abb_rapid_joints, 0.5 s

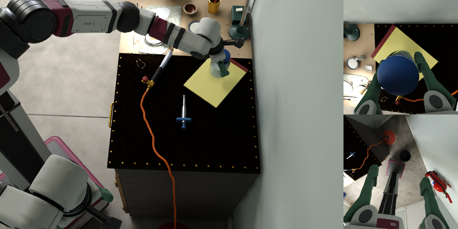R joints 109 6 11 -157 115 -158, 535 12 1326, 0 0 -100, 0 -100 0, 100. L joints 6 60 59 47 -64 40, 334 692 958, 17 30 -94, 87 -49 0, 64. Torso joints 900. Camera 768 -8 2116, -31 34 -89, 69 73 3
T_ROB_R: MoveAbsJ [109.4,5.7,11.4,-157.0,115.2,-158.2], vmax, fine, tool0;
T_ROB_R: g_MoveTo 100.0;
T_ROB_L: MoveAbsJ [6.4,59.5,58.9,47.4,-64.4,40.0], vmax, fine, tool0;
T_ROB_L: g_MoveTo 64.3;
Set_torso [899.5];

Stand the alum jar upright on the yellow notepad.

T_ROB_R: MoveAbsJ [108.8,5.7,12.9,-157.0,115.9,-157.9], vmax, fine, tool0;
T_ROB_L: MoveAbsJ [9.1,56.1,52.3,45.2,-60.9,36.6], vmax, fine, tool0;
T_ROB_L: g_MoveTo 55.5;
